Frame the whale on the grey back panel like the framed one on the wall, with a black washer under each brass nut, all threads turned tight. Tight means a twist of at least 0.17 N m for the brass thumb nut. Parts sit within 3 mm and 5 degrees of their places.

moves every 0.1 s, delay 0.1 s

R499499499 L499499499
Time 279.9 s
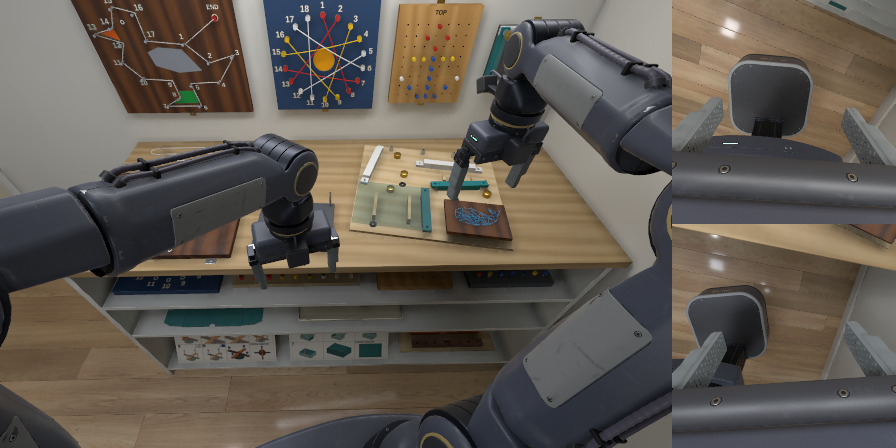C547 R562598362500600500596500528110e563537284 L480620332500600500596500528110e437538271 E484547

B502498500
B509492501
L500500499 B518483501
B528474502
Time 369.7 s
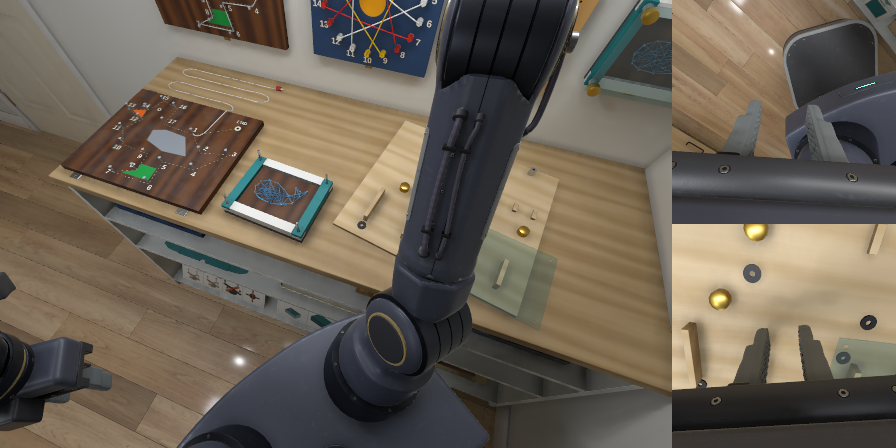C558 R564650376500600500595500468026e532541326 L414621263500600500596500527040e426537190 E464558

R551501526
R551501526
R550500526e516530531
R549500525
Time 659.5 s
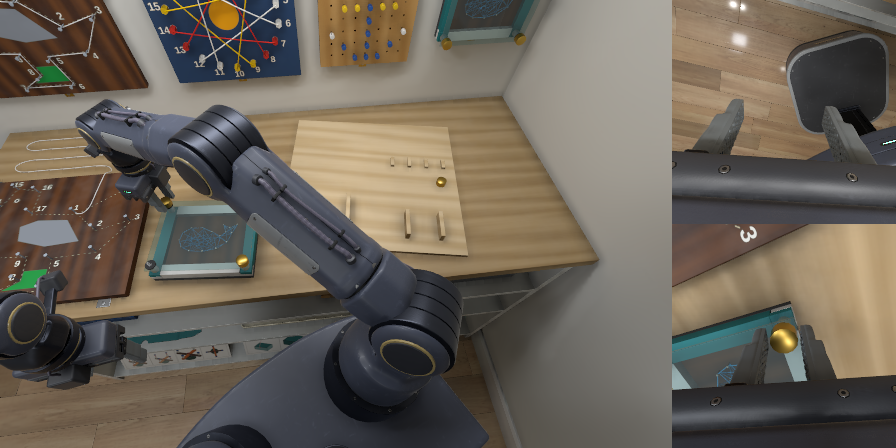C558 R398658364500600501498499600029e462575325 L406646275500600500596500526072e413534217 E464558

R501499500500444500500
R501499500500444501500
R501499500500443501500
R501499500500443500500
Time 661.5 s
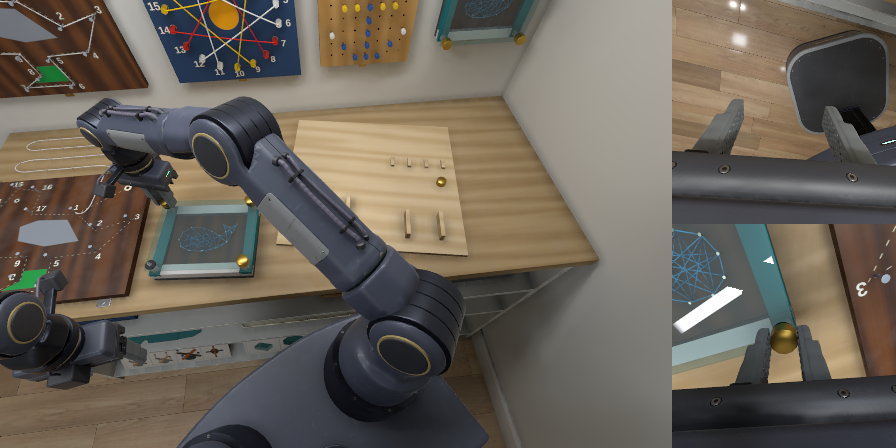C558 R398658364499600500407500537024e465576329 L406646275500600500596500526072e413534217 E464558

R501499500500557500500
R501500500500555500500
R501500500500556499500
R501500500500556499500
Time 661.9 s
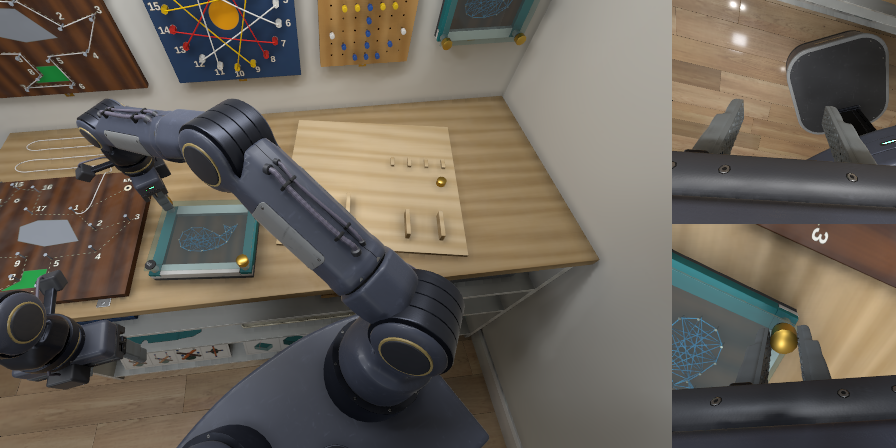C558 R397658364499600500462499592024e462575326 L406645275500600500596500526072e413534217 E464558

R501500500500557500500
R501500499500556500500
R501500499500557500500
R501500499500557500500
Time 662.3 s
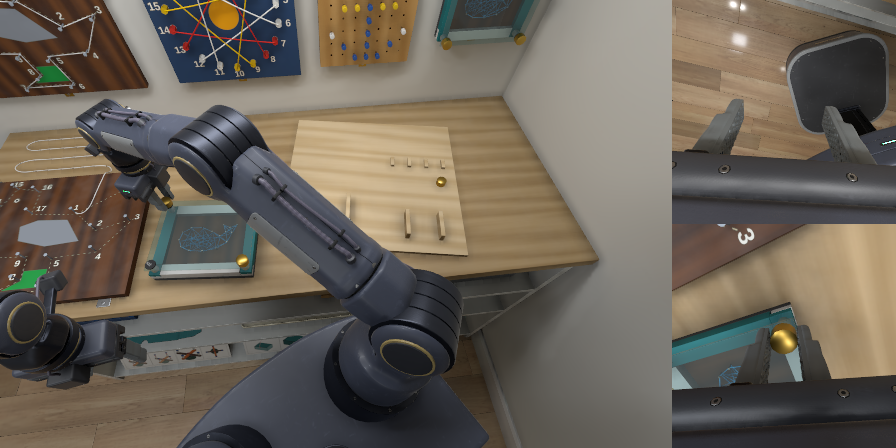C558 R397658364500600501540499592024e460576323 L406646275500600500596500526072e413534217 E464558

R501500499500556500500
R501500499500556500500
R501500499500556500500e493503490
R501500499500557500500
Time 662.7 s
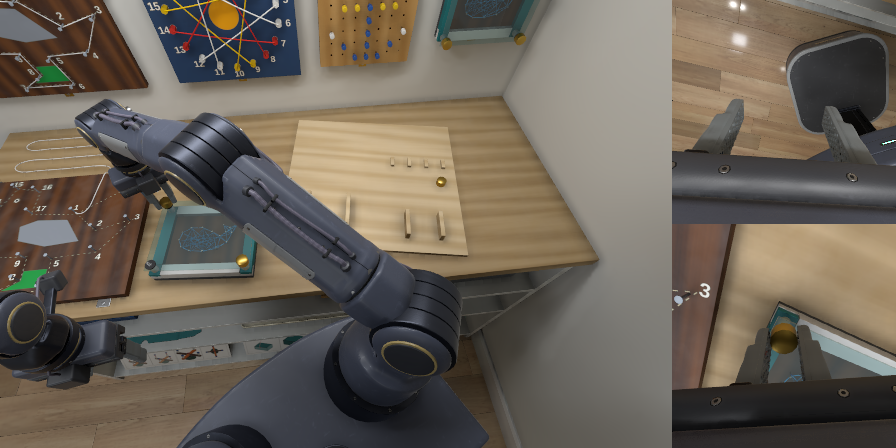C558 R398658364501600500594499535024e458576319 L406646275500600500596500526072e413534217 E464558

R501500499500555500500
R501500499500555500500
R501500499500557500500
R501500499500556500500
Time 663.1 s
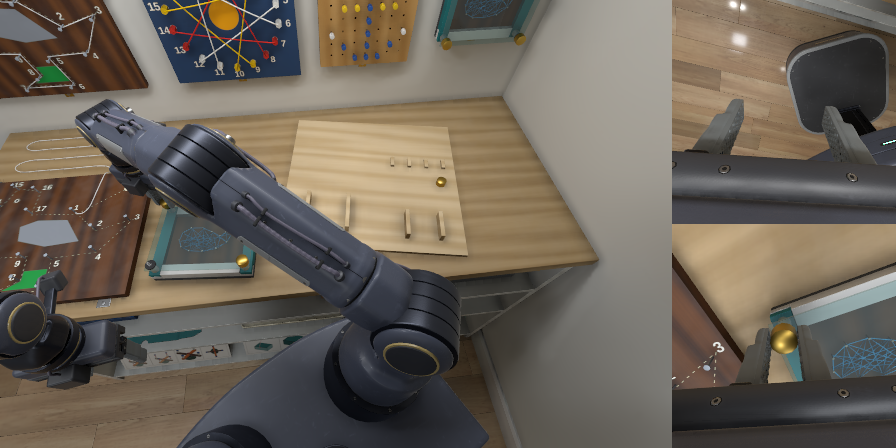C558 R398658364501600500591499458024e456577316 L406646275500600500596500526072e413534217 E464558

R501500499500557500500
R501500499500557500500
R501500499500557500500
R501500499500552500500
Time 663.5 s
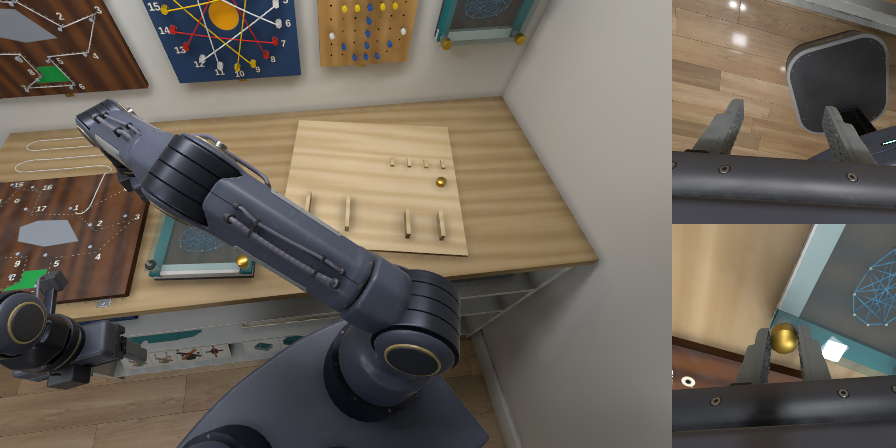C558 R398658364501600500532500405024e454578314 L406646275500600500596500526072e413534217 E464558

R501500499500534500500
hold
hold
R501500499500500500500
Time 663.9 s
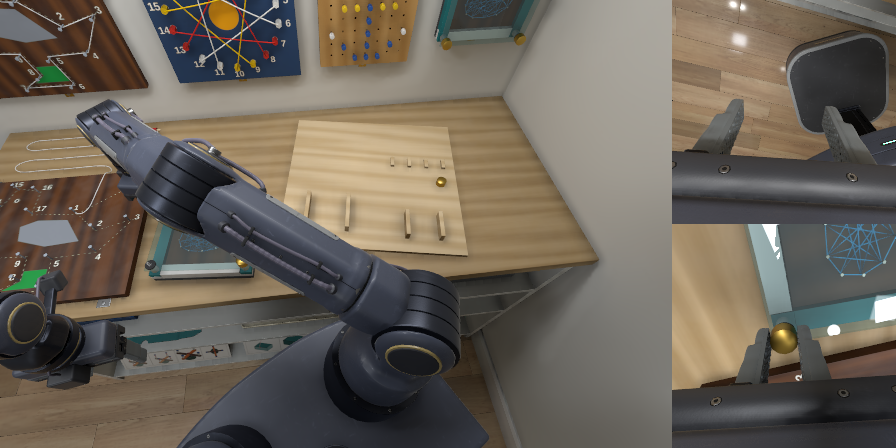C558 R398658364500600500493500400024e453579313 L406646275500600500596500526072e413534217 E464558

hold
hold
R501499500500500500500
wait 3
R501499500500500500500
hold
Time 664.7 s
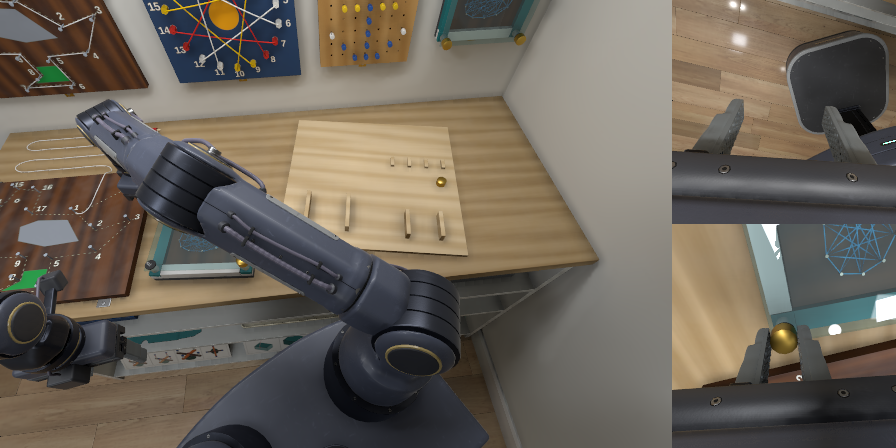C558 R398658364501600500492500400024e453579313 L406646275500600500596500526072e413534217 E464558

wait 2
R501499500500500500510
R501500499500497500505
R501500499500492501500
R501500499500474501500
R501500500500456500500
R501499500500446500500
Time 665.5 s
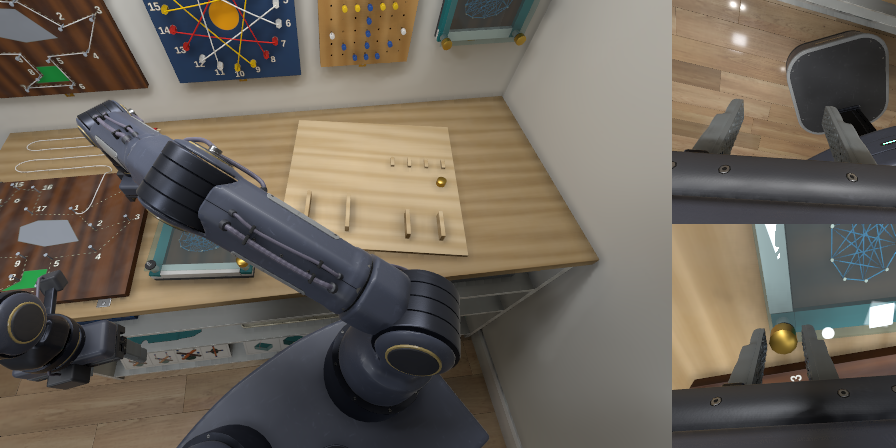C558 R398658364500600500516500401029e454578314 L406646275500600500596500526072e413534217 E464558

R501499500500444500500
R501499500500444500500
R502499500500443500500
R501499499500443500500
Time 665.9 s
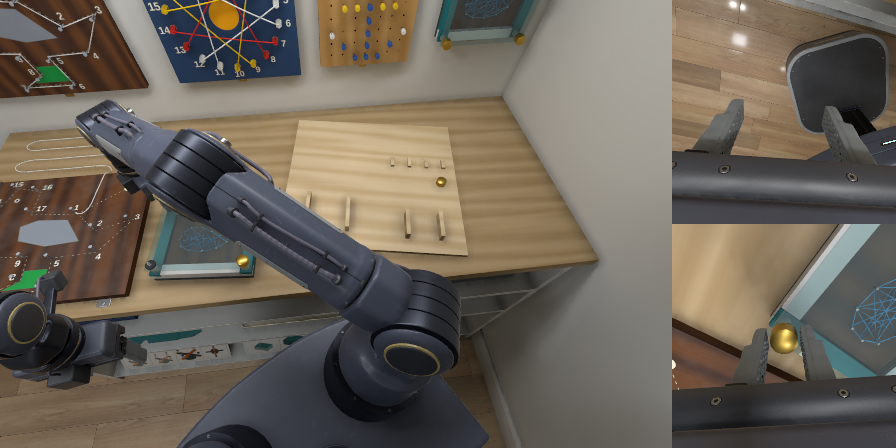C558 R398658364501600500582499442029e456577317 L406646275500600500596500526072e413534217 E464558

R501499499500444500500
R501500500500445500500
R502499500500445501500
R502499500500444501500
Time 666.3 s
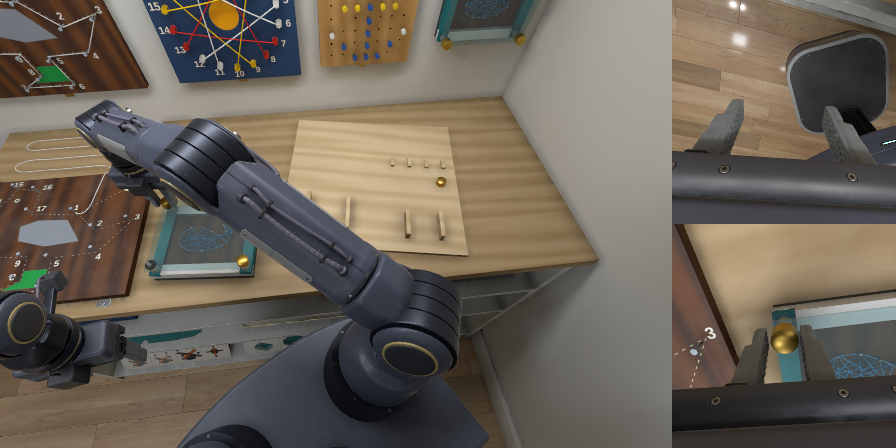C558 R397658364501600500598499518029e459576320 L406646275500600500596500526072e413534217 E464558

R501499500500443500500e503501505
R501499499500444500500
R501499499500443500500
R502499500500444500500
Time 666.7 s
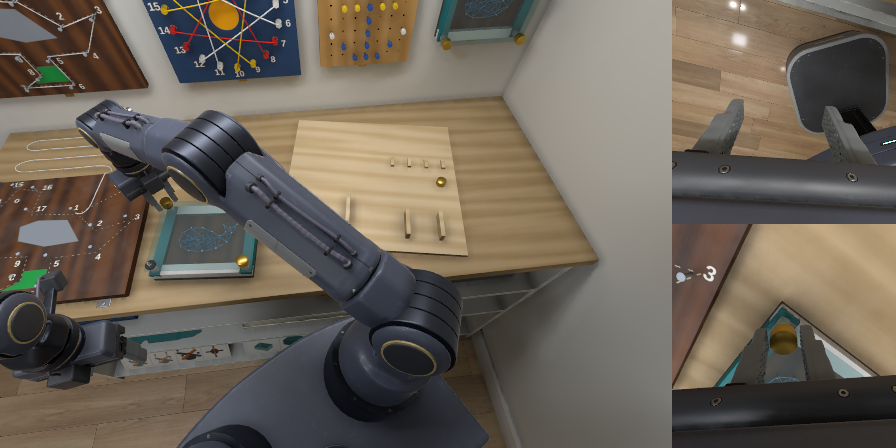C558 R398658364500600500555500584029e461575323 L406646275500600500596500526072e413534217 E464558

R501500500501444500500
R501499499501443500500
R501499499500445500500
R501499500500444500500
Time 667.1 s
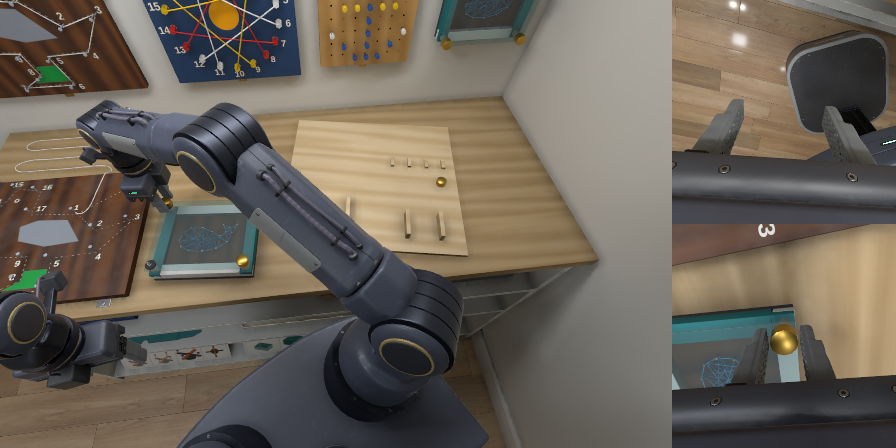C558 R398658364500600501478499598029e463576327 L406646275500600500596500526072e413534217 E464558

R501499500500444501500
R502499500500444501500
R501499499500445500500
R501499500500444500500
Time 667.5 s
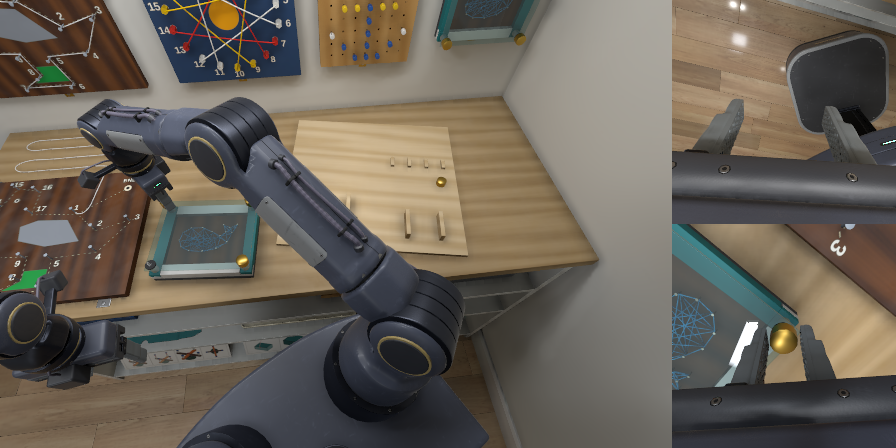C558 R398658364499600500415500552029e465576330 L406646275500600500596500526072e413534217 E464558

R501499500500444500500
R502500500501443500500
R501500499501448501500
R501499499500466501500
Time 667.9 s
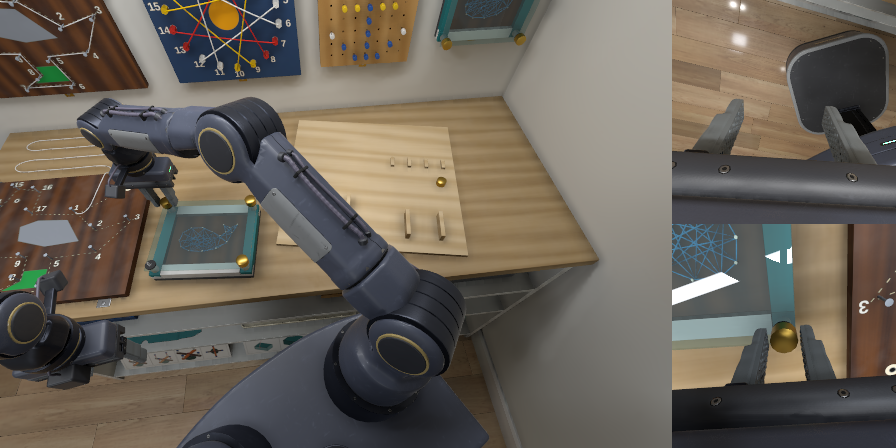C558 R398658364500600500403500476029e467578333 L406646275500600500596500526072e413534217 E464558

hold
R501499500500498500500
hold
hold
R501499499500502500471
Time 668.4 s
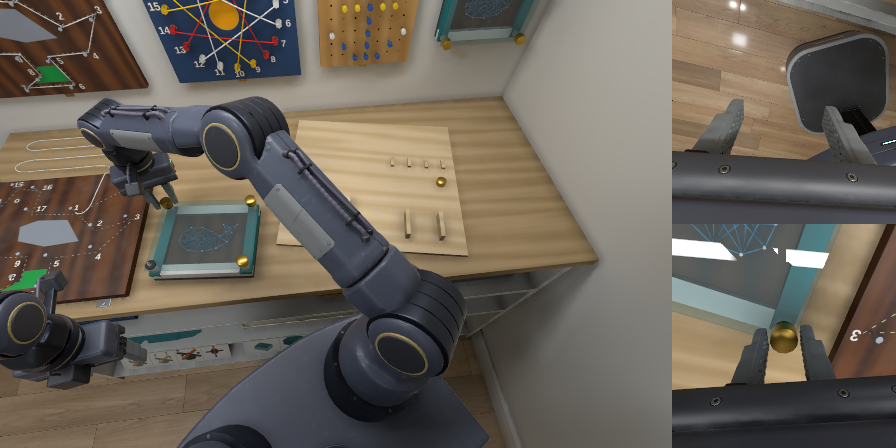C558 R397658364500600500410499457029e467578334 L406646275500600500596500526072e413534217 E464558

R501499499500507500500
R501500499500525500500
R501500500500544500500
R501499500500554500500
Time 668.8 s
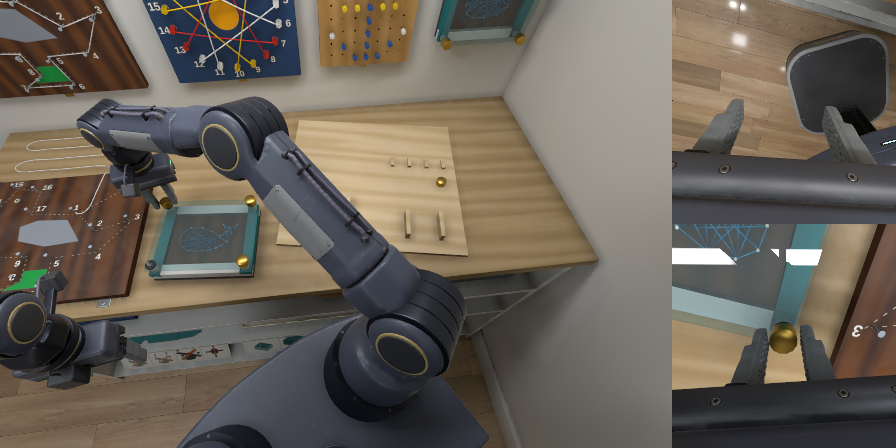C558 R397658364500600500402500479025e466577333 L406646275500600500596500526072e413534217 E464558

R501499500500556500500
R501499500500557500500
R501499500500557500500
R501499500500556500500e493498489
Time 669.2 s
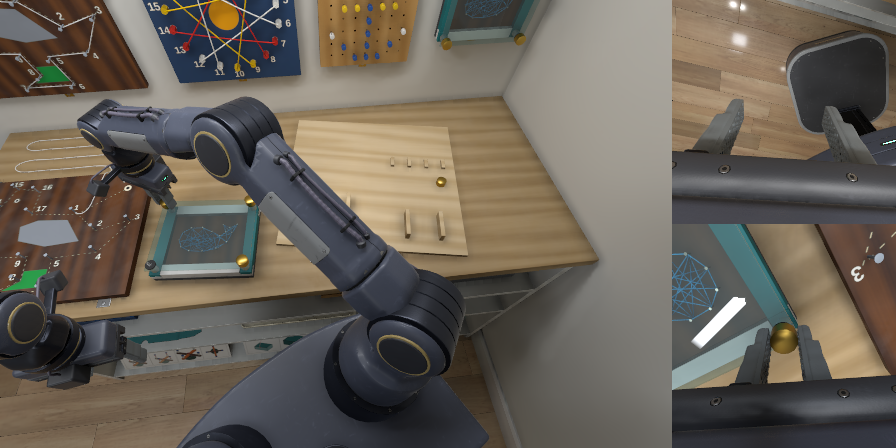C558 R398658364499600500416500555024e465576330 L406646275500600500596500526072e413534217 E464558

R501499500500557500500
R501499500500555500500
R501499500500557500500
R501499500500557500500
